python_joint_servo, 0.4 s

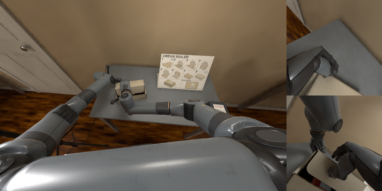R joints 39 18 -80 83 -27 -68 98, 569 89 934, 48 4 -88, 88 6 48, 39, tips 16 18 123, 26 74 125, 6 74 124, -15 75 121. L joints 40 27 -45 57 57 -40 93, 714 137 863, 16 -82 -55, -58 -53 62, 0, tips 16 -41 123, 24 -52 124, 6 -50 124, -13 -53 122. Torso joints 783. Base. Head -6 58. Camera 118 -7 1524, 53 -5 -85, -10 -99 0
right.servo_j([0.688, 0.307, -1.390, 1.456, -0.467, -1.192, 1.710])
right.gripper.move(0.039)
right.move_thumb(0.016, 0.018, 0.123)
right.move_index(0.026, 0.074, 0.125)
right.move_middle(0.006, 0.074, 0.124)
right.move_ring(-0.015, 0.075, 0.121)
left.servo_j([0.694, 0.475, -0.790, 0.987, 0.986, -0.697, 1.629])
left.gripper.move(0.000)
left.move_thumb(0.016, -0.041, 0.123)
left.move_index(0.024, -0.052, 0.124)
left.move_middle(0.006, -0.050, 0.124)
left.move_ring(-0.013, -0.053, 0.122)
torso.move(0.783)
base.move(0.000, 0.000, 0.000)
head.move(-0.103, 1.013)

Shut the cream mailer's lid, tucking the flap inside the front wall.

right.servo_j([0.696, 0.296, -1.388, 1.421, -0.467, -1.175, 1.719])
right.gripper.move(0.023)
right.move_thumb(0.018, 0.025, 0.123)
right.move_index(0.026, 0.075, 0.124)
right.move_middle(0.006, 0.075, 0.124)
left.servo_j([0.696, 0.473, -0.791, 0.981, 0.991, -0.698, 1.626])
left.move_thumb(0.018, -0.043, 0.123)
left.move_index(0.024, -0.049, 0.124)
left.move_middle(0.006, -0.050, 0.123)
left.move_ring(-0.012, -0.051, 0.121)
